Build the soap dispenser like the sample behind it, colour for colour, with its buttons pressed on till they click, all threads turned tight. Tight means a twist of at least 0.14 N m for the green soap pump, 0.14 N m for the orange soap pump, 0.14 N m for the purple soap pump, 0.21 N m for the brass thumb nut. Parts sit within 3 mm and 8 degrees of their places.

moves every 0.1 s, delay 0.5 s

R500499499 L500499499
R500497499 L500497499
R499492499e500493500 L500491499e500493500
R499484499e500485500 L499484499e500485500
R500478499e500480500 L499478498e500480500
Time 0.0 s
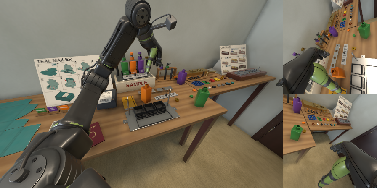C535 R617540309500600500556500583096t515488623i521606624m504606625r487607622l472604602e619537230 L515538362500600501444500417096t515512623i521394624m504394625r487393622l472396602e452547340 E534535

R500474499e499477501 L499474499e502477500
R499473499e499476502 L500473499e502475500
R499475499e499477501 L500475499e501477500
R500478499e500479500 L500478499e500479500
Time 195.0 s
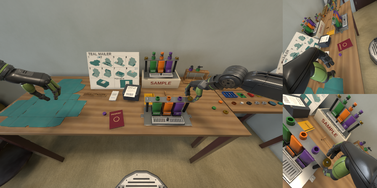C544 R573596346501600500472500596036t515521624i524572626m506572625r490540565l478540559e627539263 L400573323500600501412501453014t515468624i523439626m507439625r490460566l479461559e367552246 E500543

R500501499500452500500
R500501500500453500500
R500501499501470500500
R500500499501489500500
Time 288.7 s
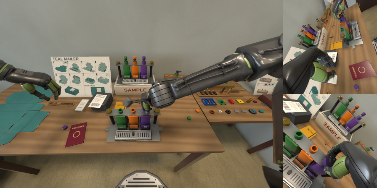C544 R506598324500600500489500599023t514527624i524564625m507565625r490543556l478542551e582517298 L401573323500600501412501453014t515468624i523439626m507439625r490460566l479461559e367552246 E500543

R500499498500551500500
R500499498499535500500t505527491i497484495
hold
R500499498500502501500
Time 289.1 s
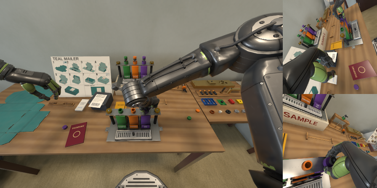C544 R507597325500600500564500577023t514527624i524564625m507565625r490543556l478542551e561516302 L401573323500600501412501453014t515468624i523439626m507439625r490460566l479461559e368552246 E500543

hold
hold
Rt502523493i497485495m499489496
R501498499499498500500t501510497i499494498m500495498
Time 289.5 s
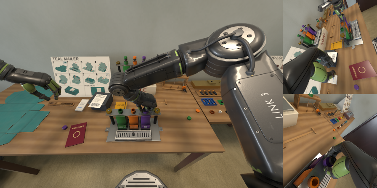C544 R506598324500600500597500526023t515527624i524565625m507566625r490543556l478542551e550520304 L401573323500600501412501453014t515468624i523439626m507439625r490460566l479461559e368552246 E500543

R501490498499493500500t500499500i500501500m500501500
R501480498500485501500t500497500i500503500m500503500
R501473499500472501500t500496500i500504500m500504500e517479489
R501475499500460500500t499492500i500509500m500508500r500500503l501498502e524479488
R501485499500454500500t499494500i500507500m500506500r500499504l501497503e531488492
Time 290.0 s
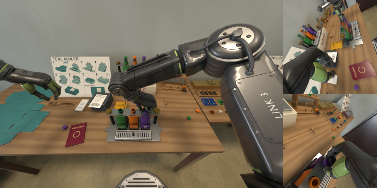C544 R506598324500600500597500526023t516527624i524565626m506565625r490543556l478542551e549520304 L401573323500600501412501453014t515468624i523439626m507439625r490460566l479461559e367552246 E500543

R501494499500453500500t499497500r500497504l500498505e536497495
R501499500500454500500r500498505e539501495
R501500499500454501500r500500504l500500503
R501499498500453501500r500500504
